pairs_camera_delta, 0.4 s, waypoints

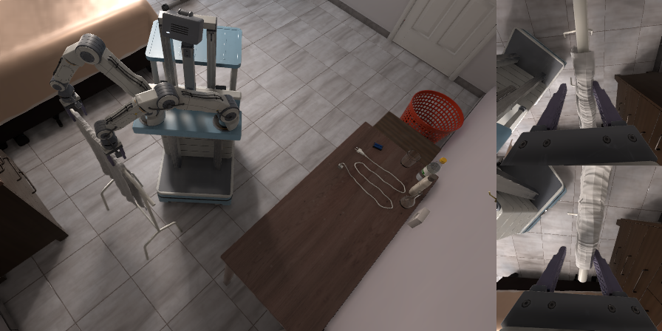R -875 -256 1583, -11 49 86, -71 57 -42, 51. L -628 -26 1476, -11 50 86, -71 56 -43, 50. Camera 1619, 11 -50 -86

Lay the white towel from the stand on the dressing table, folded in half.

R: position x=-2 y=+6 z=+9 rotation rx=+0.1 ry=+0.0 rz=+0.0 grip=-3 | L: position x=-3 y=+9 z=+14 rotation rx=+0.2 ry=+0.3 rz=-0.1 grip=-3
